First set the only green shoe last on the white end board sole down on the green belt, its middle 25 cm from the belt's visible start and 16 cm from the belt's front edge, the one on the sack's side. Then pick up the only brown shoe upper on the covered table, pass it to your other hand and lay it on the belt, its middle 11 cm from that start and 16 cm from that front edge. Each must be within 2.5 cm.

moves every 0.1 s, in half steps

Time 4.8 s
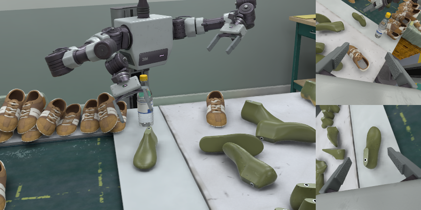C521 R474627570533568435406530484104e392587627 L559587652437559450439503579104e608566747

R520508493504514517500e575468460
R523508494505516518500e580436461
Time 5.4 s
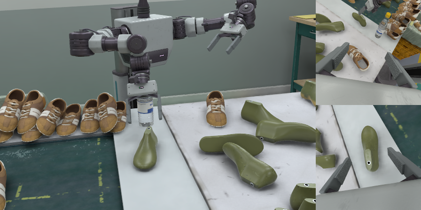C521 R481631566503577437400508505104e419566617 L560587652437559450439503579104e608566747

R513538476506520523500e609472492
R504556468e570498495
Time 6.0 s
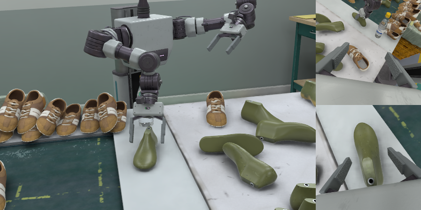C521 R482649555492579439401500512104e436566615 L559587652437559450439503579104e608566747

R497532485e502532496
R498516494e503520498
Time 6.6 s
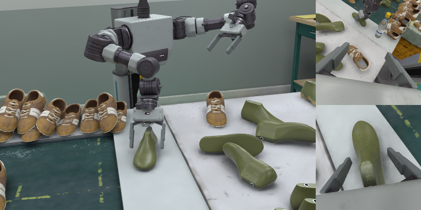C521 R482652554493579439401500512098e435570615 L560587652437559450439503579104e608566747

R500498503500500500460
R498498501500500500460
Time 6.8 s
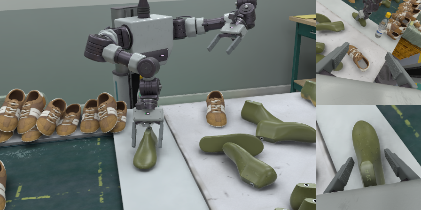C521 R482652554493579439401500512081e435570615 L560587652437559450439503579104e608566747

R498498501500500500460
R500498503500500500460
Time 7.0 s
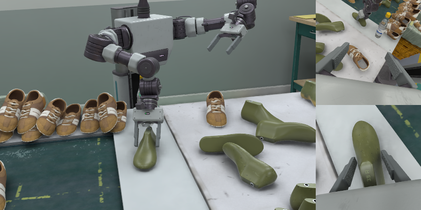C521 R482652553493579439401500512066e435570615 L560587652437559450439503579104e608566747

R500498503500500500460
R500498503500500500490
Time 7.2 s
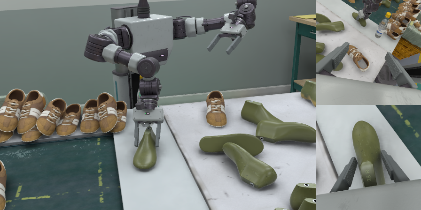C521 R482652553493579439401500512066e435570615 L560587652437559450439503579104e608566747

R500492503500500500490
R500474503500500500490
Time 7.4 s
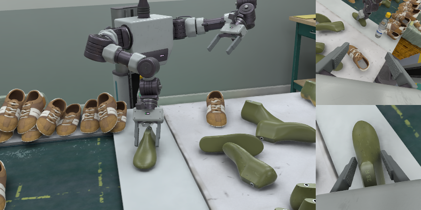C521 R482652554492579439401500512066e435570615 L560587652437559450439503579104e608566747

R500448503
R500424503
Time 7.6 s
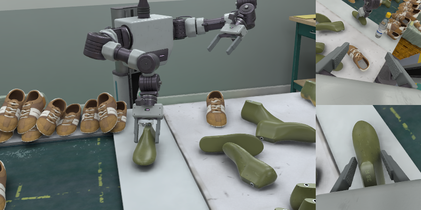C521 R482647553493579439401500512066e435568615 L560587652437559450439503579104e608566747

R499418506
R501428504e502464506
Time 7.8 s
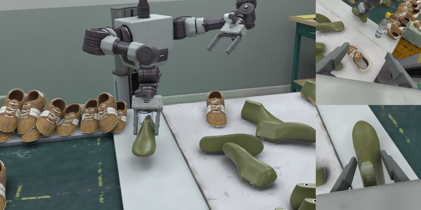C521 R482639554493579439401500512066e434564616 L559587652437559450439503579104e608566747

R500452503e506470505
R501476502e508482504
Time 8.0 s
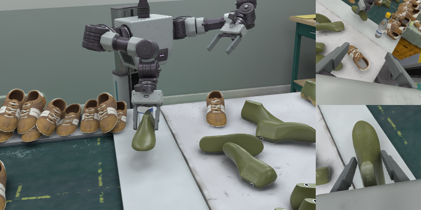C521 R482635554493579439401500512066e434560616 L560587652437559450439503579104e608566747

Re508496501
hold
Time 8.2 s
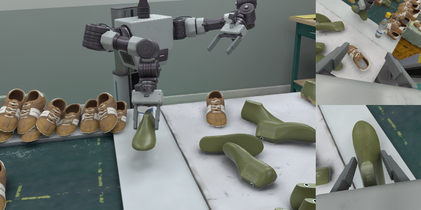C521 R482635553493579439401500512066e434560616 L560587652437559450439503579104e608566747

hold
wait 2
R497492507
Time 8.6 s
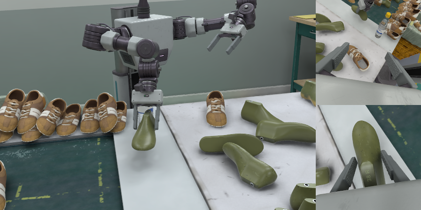C521 R482635554493579439401500512066e434560616 L559587652437559450439503579104e608566747

R497490507
R499490506
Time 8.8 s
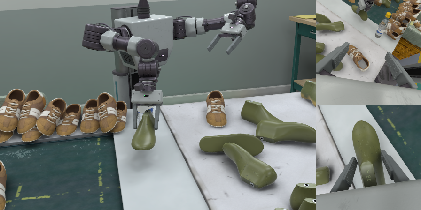C521 R482635554493579439401500512066e434560616 L560587652437559450439503579104e608566747

hold
R501494504
L500500503500500500460
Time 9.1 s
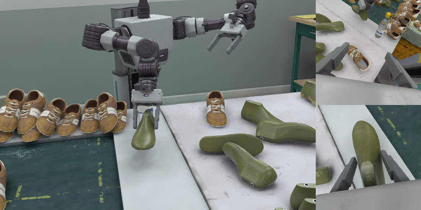C521 R482635554493579439401500512066e434559616 L560587652437559450439503579104e608566747

R485492503497498500500 L498504504500494500460
R461488503497496500500 L499508506500488500460
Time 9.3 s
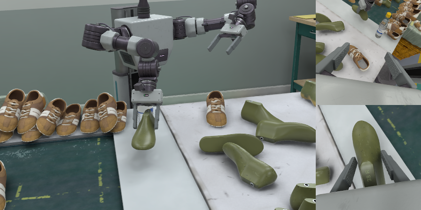C521 R481635554493579439401500511066e432559617 L560588652438559449438503579098e608567748

R431484502500494500500 L497516507502478499460
R405480500500492500500 L497524507503470500460
